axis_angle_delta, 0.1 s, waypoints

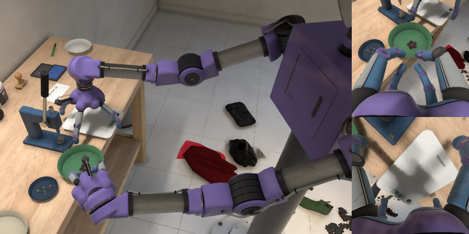R 779 -368 34, 3 1 -100, -45 -89 -2, 195, tips 0 -128 167, 127 0 167, 0 128 167, -126 0 167. L 794 -54 57, 21 -78 -59, -58 -58 57, 42, tips 0 30 179, 31 0 179, 0 -31 179, -31 0 179. Camera 681 626 1007, -19 -69 -70, -97 22 4

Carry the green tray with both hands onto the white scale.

right position: 0.0 0.0 3.9; rotation: 0.42 0.90 -0.15 0.1; thumb: 0.0 0.0 0.0; index: 0.1 -0.1 0.0; middle: 0.0 0.0 0.0; ring: -0.1 0.0 0.0
left position: -0.1 -0.1 -0.1; gripper: 4.2; index: 0.0 0.0 0.0; middle: 0.0 0.0 0.0; ring: 0.0 0.0 0.0
